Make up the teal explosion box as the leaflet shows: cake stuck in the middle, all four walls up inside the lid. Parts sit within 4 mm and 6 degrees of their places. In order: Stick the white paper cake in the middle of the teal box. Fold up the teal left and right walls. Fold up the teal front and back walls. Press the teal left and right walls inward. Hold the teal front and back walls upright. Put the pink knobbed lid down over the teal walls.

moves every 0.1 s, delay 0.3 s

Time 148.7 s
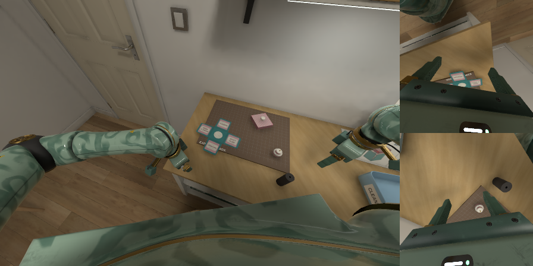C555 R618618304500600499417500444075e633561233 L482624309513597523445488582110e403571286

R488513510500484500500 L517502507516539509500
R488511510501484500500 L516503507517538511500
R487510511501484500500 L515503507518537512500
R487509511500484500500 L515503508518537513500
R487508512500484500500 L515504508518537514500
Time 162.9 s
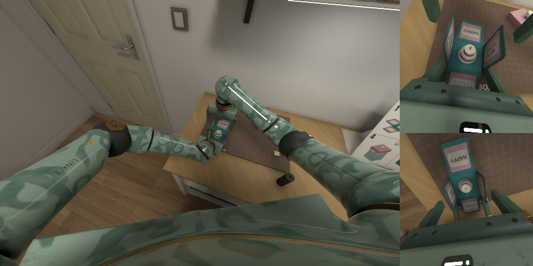C555 R521631353500600500590500456110e571588301 L521647346534564569589500455088e444570297

R500516499501500500473 L499499498
R500506500 L493497487504500498500
L487494476508500496500
R502503499500500499497 L483492466511500494500
R502500499 L481490462512500494500
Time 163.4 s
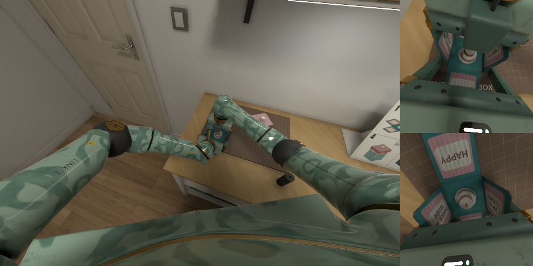C555 R521650353500600500590500457092e567592297 L521647346534564569589500455110e443570297

R502490499 L482490464512500494500
R501479499500502499500 L485491470510500495500
R499476500500508500500 L492495482506500496500
R499483500500516500500 L497498493503500498500
R500492500499531500500
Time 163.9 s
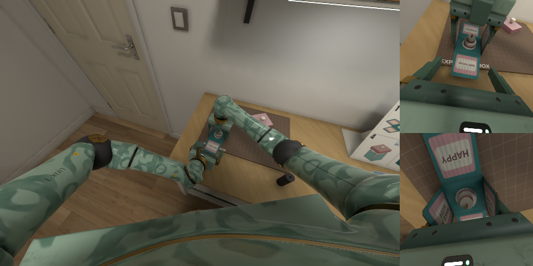C555 R522649353500600500590500457084e568592297 L512643329539548578589500455110e428579290

R500497499500545500500
R500500499500553499500e492506495
R500500499500555499500
R499500500500555499500
R499500500500554499500 L502500502
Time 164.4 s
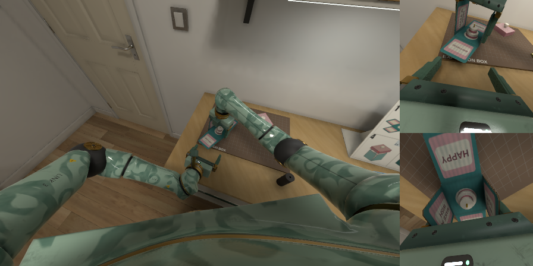C555 R521642353500600500564500423084e568592297 L510642325541542581589499455110e425582287

R500500499500546499500 L508504515
R500499499500535500500 L515508529
R500499500500519500500 L518508534e527493509
R501500500500507500500 L516507531
L509504518
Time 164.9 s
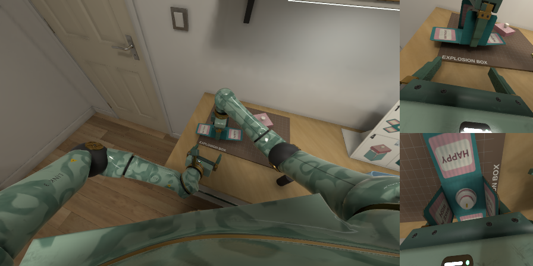C555 R521642353500600499473499404084e565595295 L512643328541542581589499455110e427582288

hold
hold
hold
L508502513
L514504524
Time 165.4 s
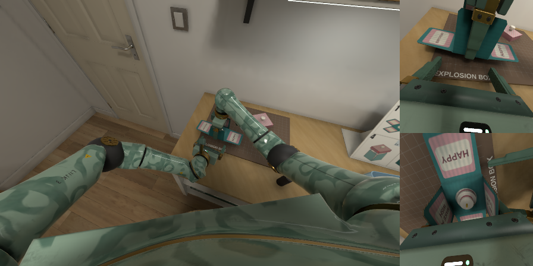C555 R521642353500600499457499410084e564595294 L518646340541542581589500455110e436580291

R500500500 L513503521
R500502500 L506501510
R499508499 L503497505
R500515499 L502495505
R500519499 L504492506
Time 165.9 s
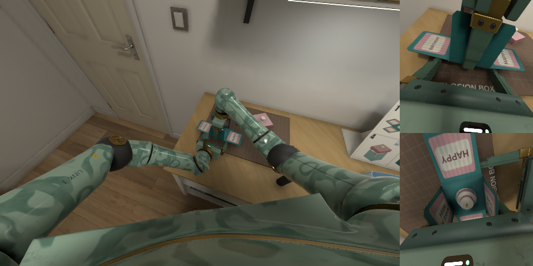C555 R521642353500600499457499410084e564595294 L522647347541542581589499455110e442580291

R500519498 L504491507
R499514498501501500500 L503493505
R499508498 L501496502500500500466
R500504499
R500503499500500500515
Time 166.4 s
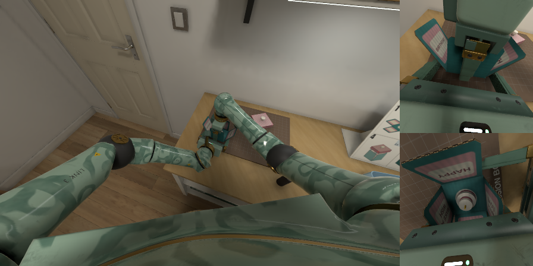C555 R521649353500600499457499410084e563595294 L523645349541542581589499455110e444578292

hold
hold
hold
R501501500
R501492500
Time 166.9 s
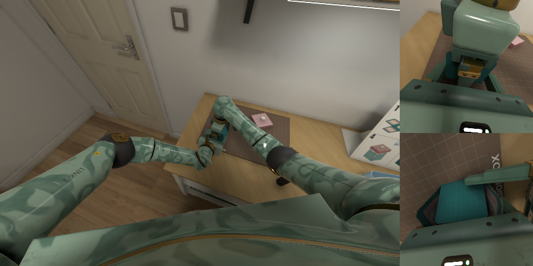C555 R521650353500600500456500410099e563596293 L524644350541542581589499455077e444578293

R501483500
R500484500
R499491500 L500500500500500500519
hold
hold
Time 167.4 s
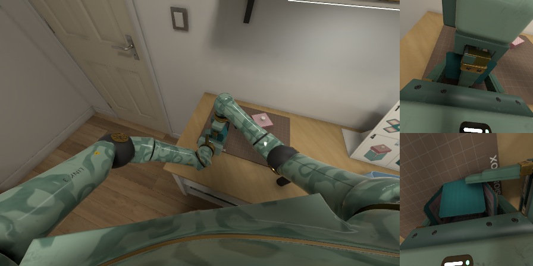C555 R521646353500600500456500410099e564596293 L523644350541542581589499455077e444578292

hold
hold
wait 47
R501500501500500500490
R502500502500500500490
R501501501500500500490
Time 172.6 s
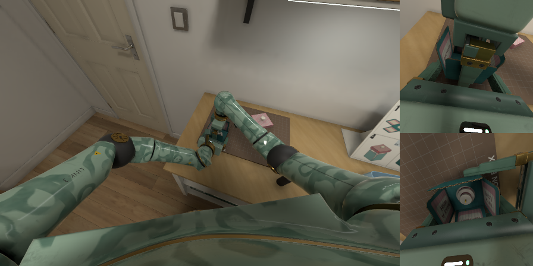C555 R521645353500600500456499410099e564595294 L523644350541542581589500455096e444578292

R500502500500500500490
R500503500500500500490
R500502500500500500490
R500501499
R500500499500500500497
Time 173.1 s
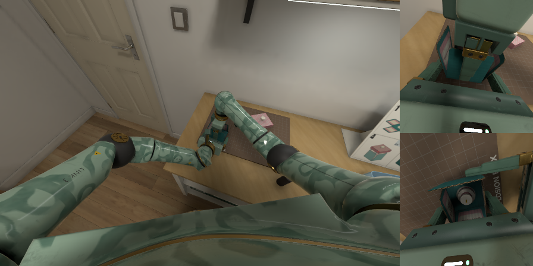C555 R522646354500600499456499410079e564595294 L523644350541542581589500455096e444578292

L500499499500500500490
L500499499500500500490
L500499500500500500490
hold
hold
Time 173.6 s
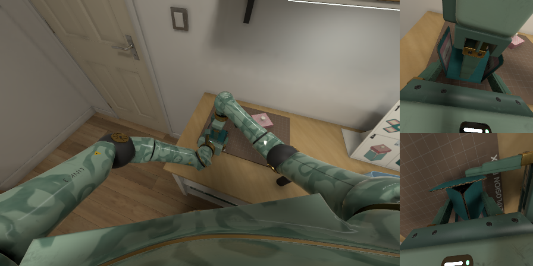C555 R522646354500600499456499410067e564595294 L523644350541542581589499455088e444578292

hold
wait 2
R500483500
R500465500e498498503
R503451502
R510449504500499500500e509487513 L500500499
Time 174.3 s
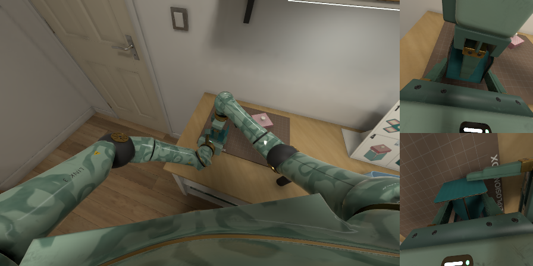C555 R522646353500600499456499410067e564595294 L523644350541542581589499455081e444577292

R528460510500498499500e530478517
R545478515500496498500e539478514
R555492518500491497500
R557498519500485495500
R557499520500482493500
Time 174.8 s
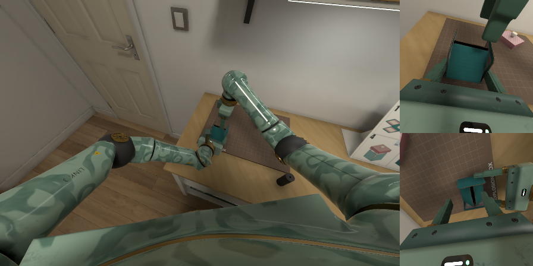C555 R530625357501600500458500409067e569590299 L524644350541542581589499455081e444578292

R558499520500481492500
R558500519500481492500
R558501519499481493500
R557504519499482493500
R553509518499483492500
